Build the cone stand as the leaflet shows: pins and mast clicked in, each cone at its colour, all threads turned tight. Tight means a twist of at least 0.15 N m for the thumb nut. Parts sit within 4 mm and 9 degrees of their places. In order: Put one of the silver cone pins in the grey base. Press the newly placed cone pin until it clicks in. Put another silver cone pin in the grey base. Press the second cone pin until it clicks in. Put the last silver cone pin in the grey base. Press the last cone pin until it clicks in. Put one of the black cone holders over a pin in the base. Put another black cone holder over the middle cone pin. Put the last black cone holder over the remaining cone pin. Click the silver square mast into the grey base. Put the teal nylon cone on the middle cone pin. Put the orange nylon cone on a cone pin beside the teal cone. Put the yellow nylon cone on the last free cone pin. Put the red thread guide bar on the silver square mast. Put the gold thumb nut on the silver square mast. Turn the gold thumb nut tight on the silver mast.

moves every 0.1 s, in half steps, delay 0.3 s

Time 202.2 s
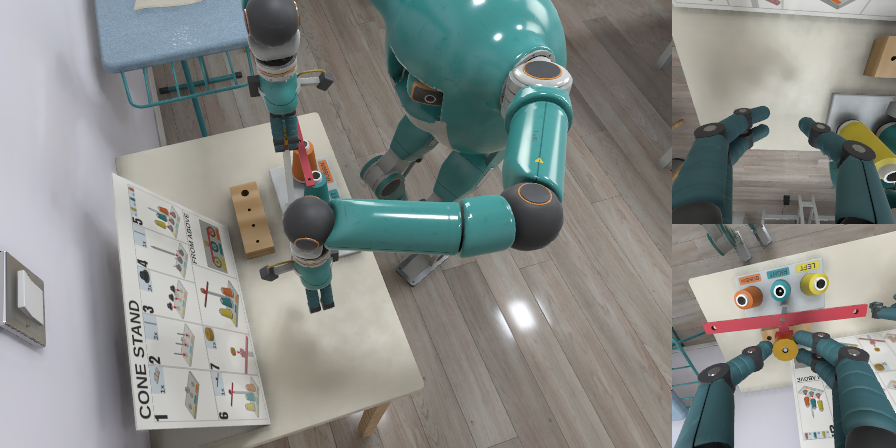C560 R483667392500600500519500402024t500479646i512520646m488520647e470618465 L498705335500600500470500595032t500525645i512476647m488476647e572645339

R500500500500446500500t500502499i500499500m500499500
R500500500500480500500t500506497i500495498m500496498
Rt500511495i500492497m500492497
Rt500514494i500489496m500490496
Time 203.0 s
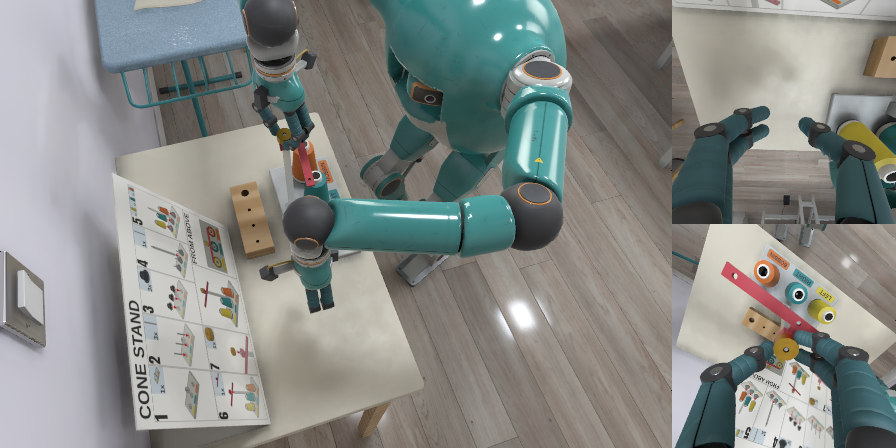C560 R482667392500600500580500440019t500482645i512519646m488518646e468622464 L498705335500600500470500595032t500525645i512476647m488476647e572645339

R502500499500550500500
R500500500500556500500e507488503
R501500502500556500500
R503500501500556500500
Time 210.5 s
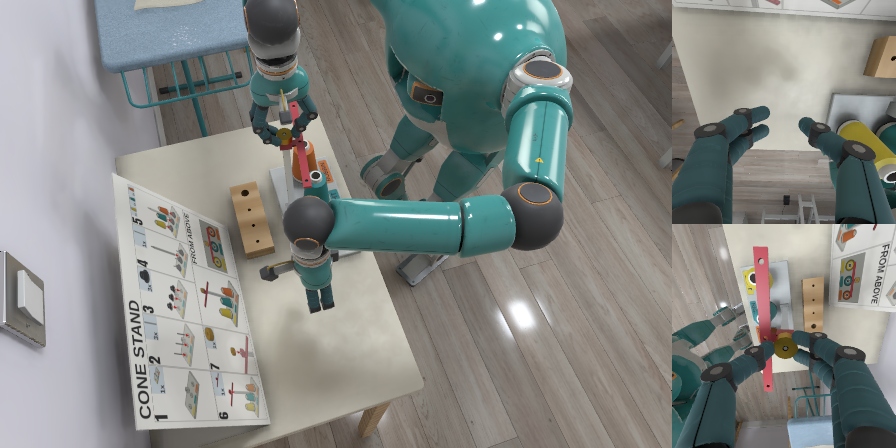C560 R483666392500600500403501475018t500482646i512517646m488517646e473615465 L498705335500600500470500595032t500525645i512476647m488476647e572645339

R524436534t500492500i500509500m500509500e513466528
R541460562e493470552
R546474573e479484556
R539482565t500497500i500503500e478494544
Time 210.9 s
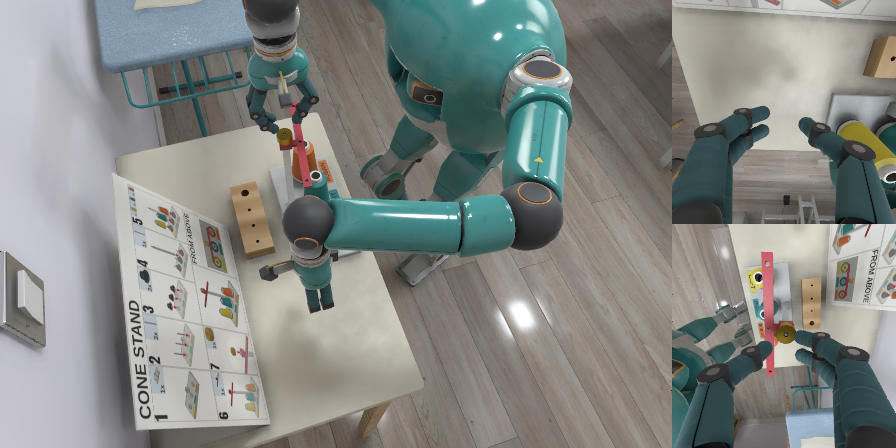C560 R485655395500600500403500474028t500477646i512522647m488522647e475611468 L498705335500600500470500595032t500525645i512476647m488476647e572645339

R524490539e486500523
hold
hold
hold
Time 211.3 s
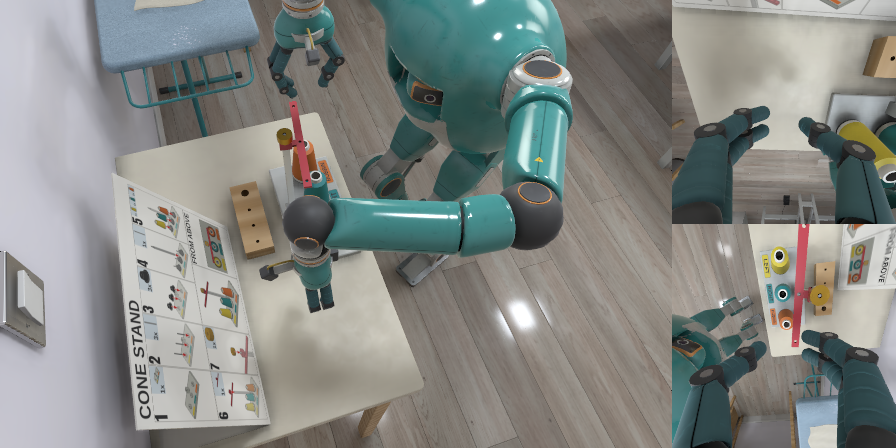C560 R493651408500600499403500474039t500471646i512527647m488528647e471608477 L498705335500600500470500595032t500525645i512476647m488476647e572645339

hold
hold
hold
hold
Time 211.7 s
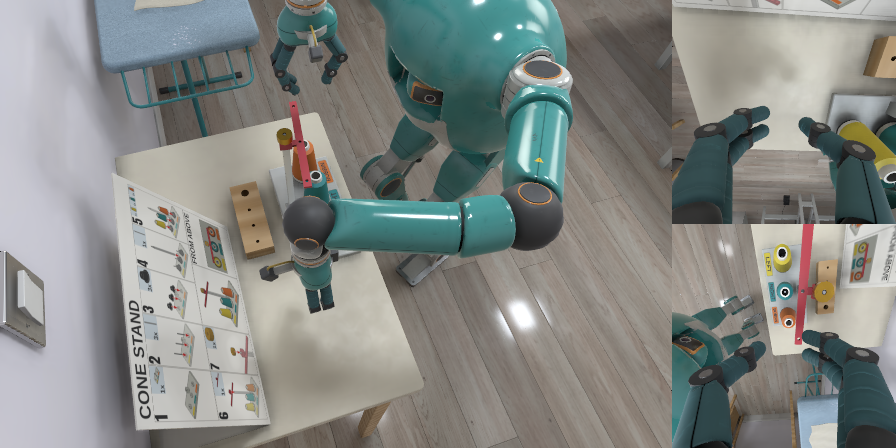C560 R494651408500600500403500475040t500471646i512528647m488528647e471608477 L498705335500600500470500595032t500525645i512476647m488476647e572645339

hold
hold
hold
hold
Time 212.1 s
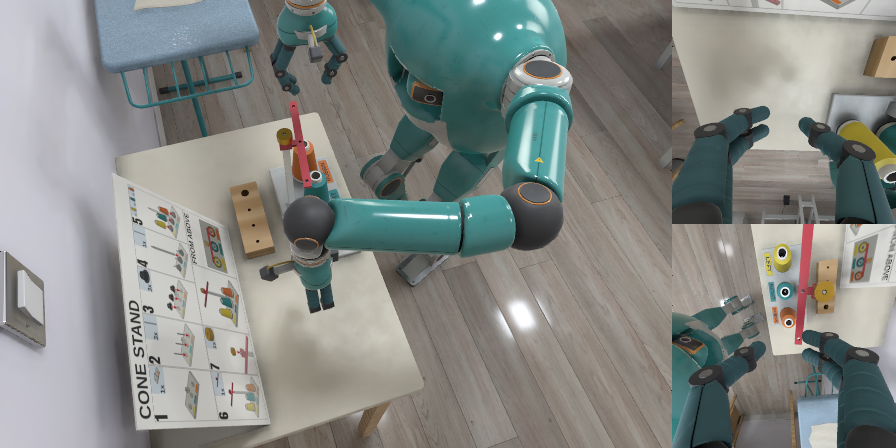C560 R494651408500600500403500475040t500471646i512528647m488528647e471608477 L498705335500600500470500595032t500525645i512476647m488476647e572645339

hold
hold
hold
hold
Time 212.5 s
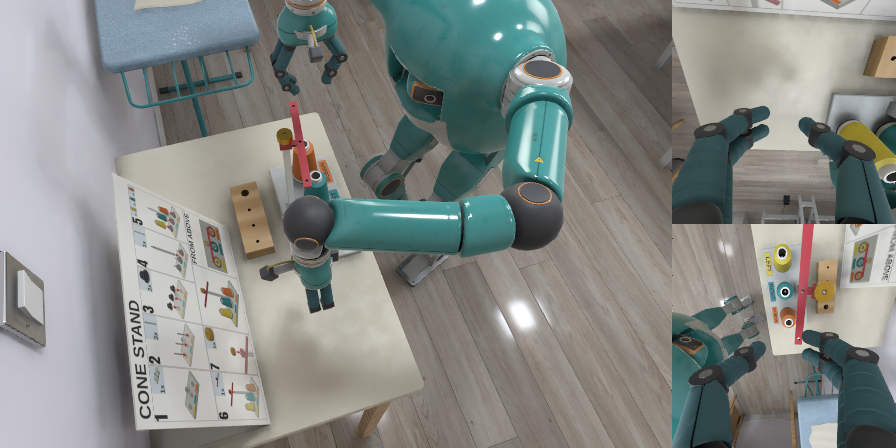C560 R494651408500600500403500475040t500471646i512528647m488528647e471608477 L498705335500600500470500595032t500525645i512476647m488476647e572645339

done
